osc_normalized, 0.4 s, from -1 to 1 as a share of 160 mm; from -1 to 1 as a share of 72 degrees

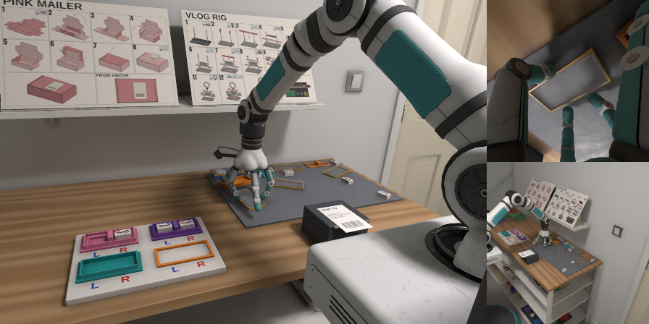R 662 85 30, 0 0 -100, 12 -99 0, 63, tips 0 -39 147, 108 -35 134, 23 33 147, -24 32 147, -113 -37 129. Base. Camera -149 446 453, 87 -36 -34, -37 -93 4

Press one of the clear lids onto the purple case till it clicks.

[0.002, -0.004, -0.007, 0.000, 0.000, 0.000, 0.50, 0.000, 0.023, -0.013, -0.009, 0.003, 0.010, -0.010, -0.012, -0.008, 0.005, -0.006, -0.007, 0.013, 0.006, 0.011, 0.000, 0.000, 0.000]
